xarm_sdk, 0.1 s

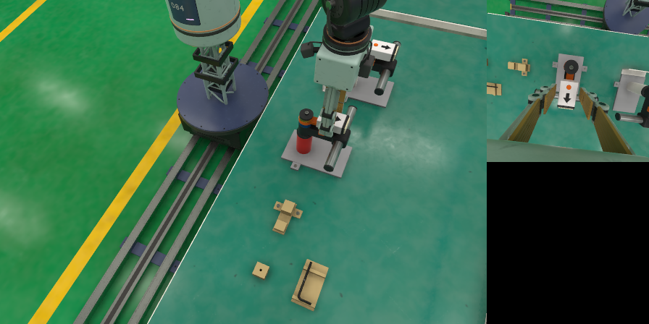R 513 688 182, 0 0 -100, -100 0 0, 64. Camera 1101 797 922, -44 -30 -85, -43 90 -9
arm.set_servo_cartesian([513.0, 687.6, 181.7, -179.9, 0.1, -89.9])
arm.set_gripper_position(310)

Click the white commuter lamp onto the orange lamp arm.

arm.set_servo_cartesian([513.0, 687.5, 184.0, -179.9, 0.1, -89.9])
